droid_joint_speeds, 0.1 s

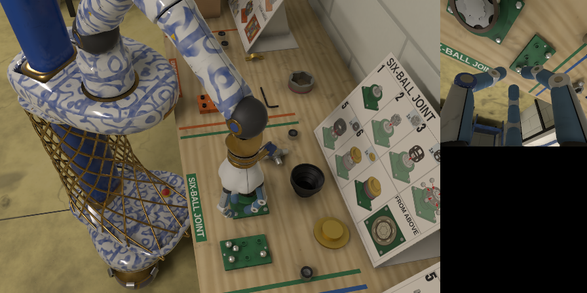R joints 19 38 4 90 -10 49 35, 558 -175 113, 3 -11 -99, 70 -71 10, 26, tips 0 -21 147, 18 10 147, -18 11 147. Torso joints 589. Base. Camera 751 -594 867, -32 56 -77, 87 49 0

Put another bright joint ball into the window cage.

[0.40, 0.21, 0.23, -0.18, 0.01, 0.03, -0.93, 0.82, 0.000, 0.000, 0.000, 0.000, 0.000, 0.000, 0.000, 0.000, 0.000, 0.000, 0.000, 0.000, 0.00]
